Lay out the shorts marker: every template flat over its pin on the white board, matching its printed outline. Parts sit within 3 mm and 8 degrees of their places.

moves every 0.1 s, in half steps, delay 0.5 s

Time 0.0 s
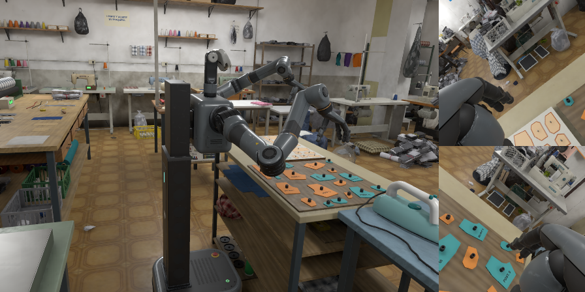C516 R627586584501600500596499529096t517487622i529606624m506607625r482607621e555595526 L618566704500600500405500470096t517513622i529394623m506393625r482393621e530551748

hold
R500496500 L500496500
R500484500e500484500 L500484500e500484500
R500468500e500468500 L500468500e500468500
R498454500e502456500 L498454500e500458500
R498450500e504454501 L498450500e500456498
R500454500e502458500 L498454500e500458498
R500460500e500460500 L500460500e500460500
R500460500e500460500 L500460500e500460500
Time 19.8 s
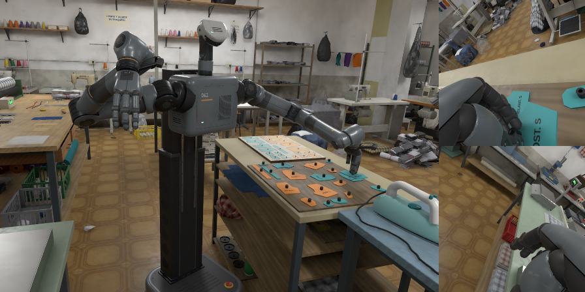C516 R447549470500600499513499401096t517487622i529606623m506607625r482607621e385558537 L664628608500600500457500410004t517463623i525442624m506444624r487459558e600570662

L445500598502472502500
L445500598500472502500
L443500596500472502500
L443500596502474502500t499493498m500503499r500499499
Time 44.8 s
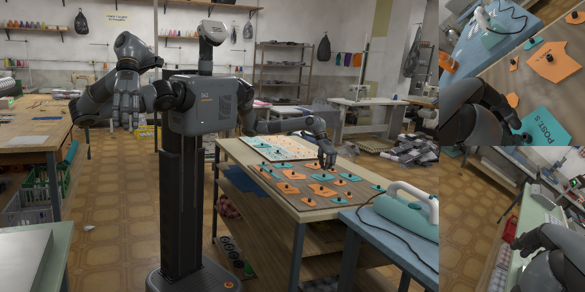C516 R447549470500600499513499401096t517487622i529606623m506607625r482607621e385558537 L640631628500600500451500587000t518461622i525442623m506446623r487460564e549600686

L486500579502464500500t500499500m500501500r500499500e452506496
L486500577502464502500t500496499i500504499m500502499r500500498
L484502577500462502500t500500501i500501500m500499500r500501500
L482502576500462500500t500501501r500500501
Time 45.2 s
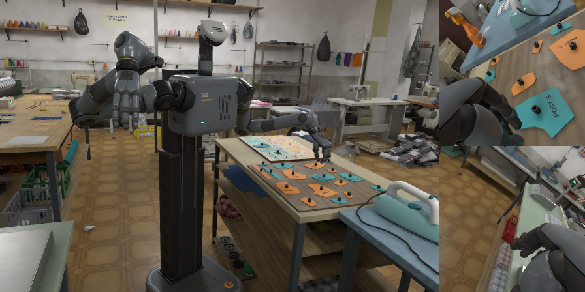C516 R447549471500600499513499401096t517487622i529606623m506607625r482607621e385558537 L638628644500600500428500570004t517463623i525441625m506444624r487460566e538600688

L482500578502462500500m500498501r500500501
L480500578502462500500t500501500
L478500576502462500500
L478500576500462500500
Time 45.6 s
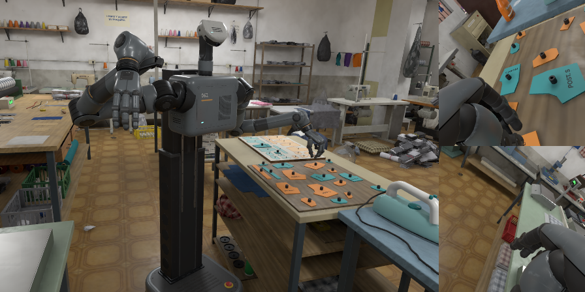C516 R447549471500600499513499401096t517487622i529606623m506607625r482607621e385558536 L635628661500600500412500547000t517461623i524444624m506446624r487459566e528601687

L478500576500464500500
L474502575502464500500
L474500573502462500500
L472500573500462500500
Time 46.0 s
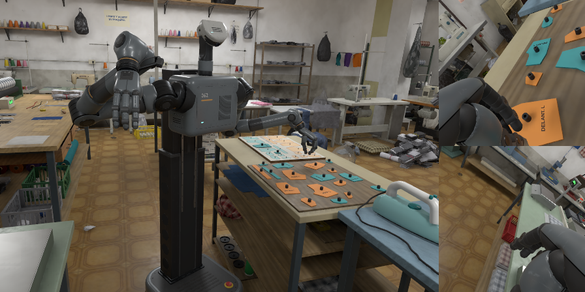C516 R447549471500600499513499401096t517487622i529606623m506607625r482607621e385558536 L631628678500600500402500520003t517463624i524444625m506443625r487460567e520601685

L470500573500462500500
L468502575502462502500
L468502573502462502500
L469500571500462500500
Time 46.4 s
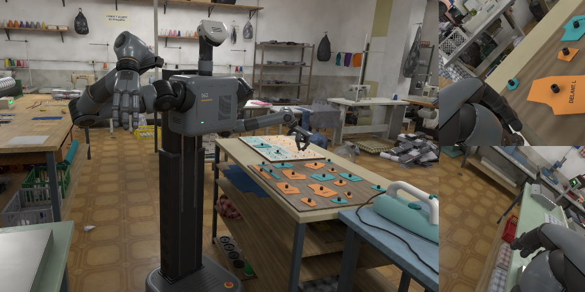C516 R447549471500600499513499401096t517487622i529606623m506607625r482607621e385558536 L626629694500600500400500492003t517463624i524444625m506443625r487460567e514601683

L467500570500462500500
L465500570502464500500
L463500570502464500500
L461500570500462500500
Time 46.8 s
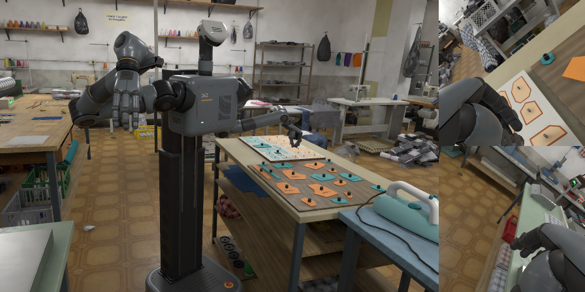C516 R447549471500600499513499401096t517487622i529606623m506607625r482607621e385558536 L619629710500600500407500464003t517463624i524444625m506443625r487460567e511602681

L461502570500462502500
L461500568502462502500
L459500567502462500500
L457500567502462500500
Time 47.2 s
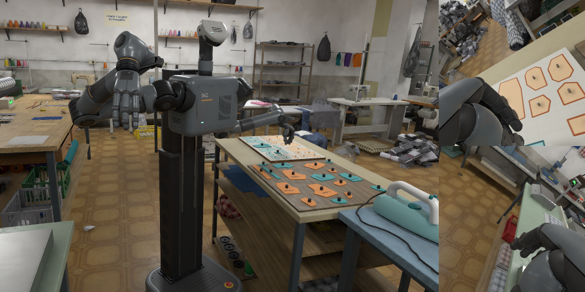C516 R447549471500600499513499401096t517487622i529606623m506607625r482607621e385558536 L612628725500600500420500440003t517463624i524444625m506443625r487460567e510602679

L455500567500462500500
L453500565500462500500
L454500563502462502500
L454500563502464502500
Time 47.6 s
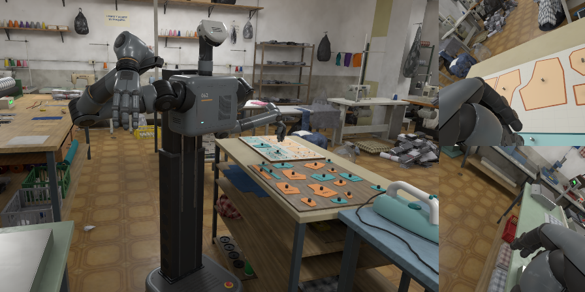C516 R447549471500600499513499401096t517487622i529606623m506607625r482607621e385558536 L603628740500600500440500420003t517463624i524444625m506443625r487460567e511603679

L452500562502462500500
L452500562500462500500
L452500560500462500500
L452500556502462500500
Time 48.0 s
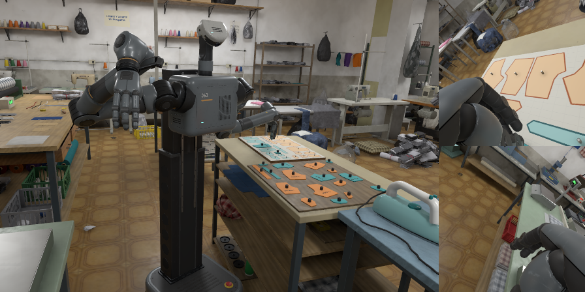C516 R447549471500600499513499401096t517487622i529606623m506607625r482607621e385558536 L593628755500600500465500406003t517463624i524444625m506443625r487460567e513602681

L457502549502462502500
L467514536500464502500
L477526525500466500500
L486528516502474500500
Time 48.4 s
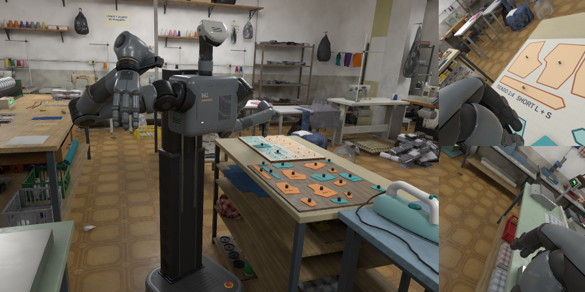C516 R447549471500600499513499401096t517487622i529606623m506607625r482607621e385558536 L583629768500600499493499400003t517463624i524444625m506443625r487460567e516601684

L493522509502484502500
hold
L498502500500498500500
hold
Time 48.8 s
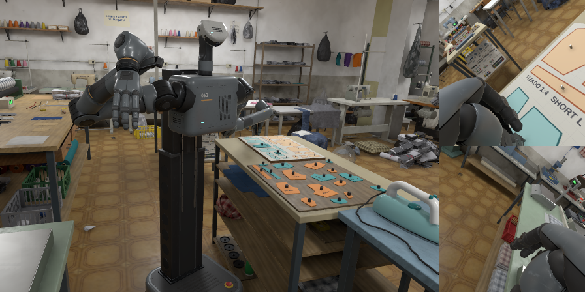C516 R447549471500600499513499401096t517487622i529606623m506607625r482607621e385558537 L574631777500600499521499402003t517463624i524444625m506443625r487460567e521600686

hold
L501498496512500504500
L499498492524502505500
L500496488528502506500
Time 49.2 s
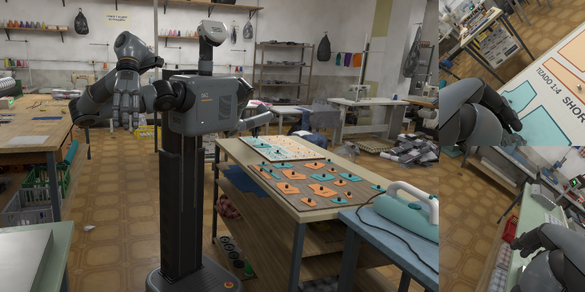C516 R447549471500600499513499401096t517487622i529606623m506607625r482607621e385558536 L573634779500600500531500405003t517463624i524444625m506443625r487460567e523601687

L500496488526502505500
L501498494516502504500
L500500498
hold
